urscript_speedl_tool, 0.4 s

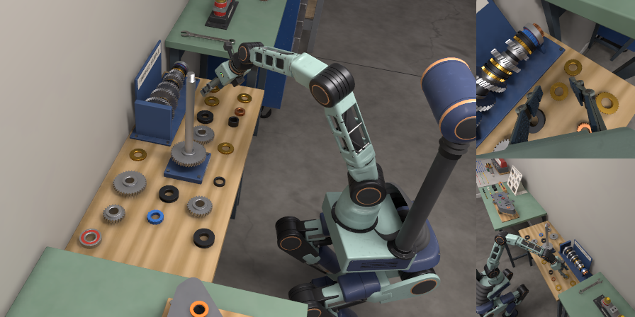R 10 1069 1513, -39 81 43, 73 0 68, 68. Base. Camera 1136, 6 68 73, 100 -9 0

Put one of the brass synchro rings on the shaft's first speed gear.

speedl(in_tool([-0.013, 0.000, 0.019, 0.00, 0.00, 0.00]), a=5)
rq_move(130)
set_base([0.000, 0.000, 0.000])
